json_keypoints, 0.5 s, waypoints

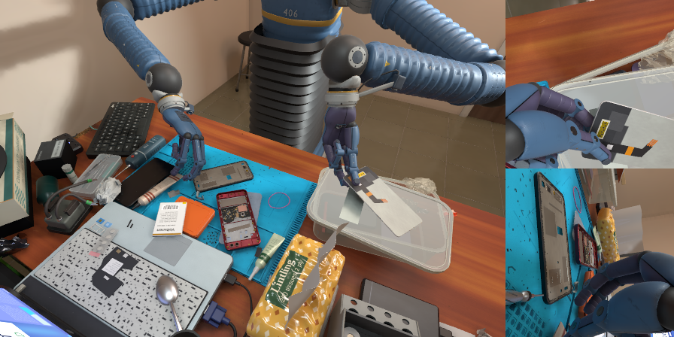R 871 46 35, 58 9 -81, 12 97 20, 38, tips 15 15 144, 24 68 142, 6 68 142, -9 32 71. L 780 430 122, 74 51 -44, 36 26 90, 0, tips 16 -41 143, 24 -55 142, 7 -54 141, -9 -36 58. Camera 1224 435 521, -64 -34 -69, -48 88 1
{"right": {"points": [801.4, 34.7, 132.4, 867.1, 18.0, 29.3, 874.1, 74.0, 40.8], "thumb": [15.0, 15.2, 144.3], "index": [23.7, 67.6, 142.4], "middle": [6.4, 67.9, 142.3], "ring": [-8.6, 31.5, 70.5]}, "left": {"points": [691.6, 368.4, 175.1, 783.5, 432.7, 131.2, 776.3, 427.5, 113.2], "thumb": [15.6, -40.6, 142.8], "index": [24.0, -55.2, 142.1], "middle": [6.6, -54.3, 141.1], "ring": [-8.9, -35.8, 58.0]}}

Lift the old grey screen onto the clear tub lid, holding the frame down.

{"right": {"points": [801.0, 31.1, 126.4, 866.8, 14.5, 23.4, 873.8, 70.3, 34.8], "thumb": [15.0, 15.2, 144.8], "index": [23.7, 67.3, 141.8], "middle": [6.7, 67.3, 141.8], "ring": [-8.6, 31.5, 69.9]}, "left": {"points": [704.8, 377.6, 188.8, 788.8, 436.4, 125.6, 778.5, 429.0, 108.5], "thumb": [15.7, -39.4, 142.8], "index": [24.0, -56.3, 142.2], "middle": [6.3, -56.5, 141.4], "ring": [-8.8, -35.8, 58.0]}}
